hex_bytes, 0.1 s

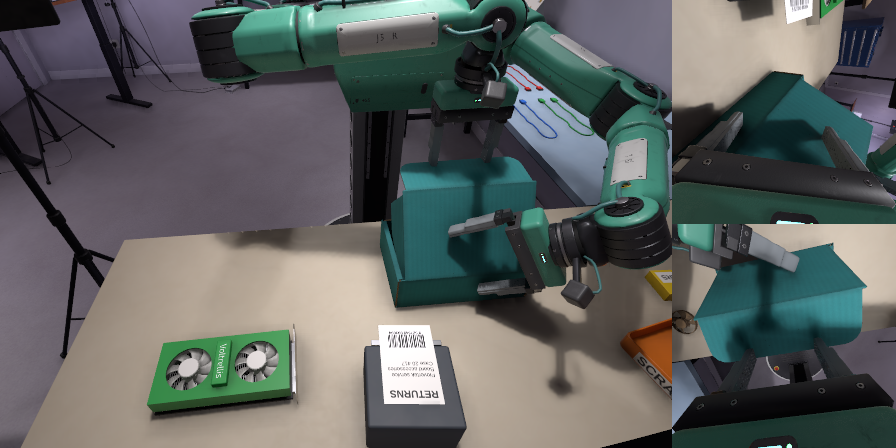R 199 332 535, 0 100 1, -100 0 -8, 80. L 208 450 407, -76 57 31, -48 -82 32, 110. Base. Camera 556, -2 67 74, 100 3 0

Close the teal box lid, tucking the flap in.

7BB80389080080080046C7F180A80F8437F9844000800800800
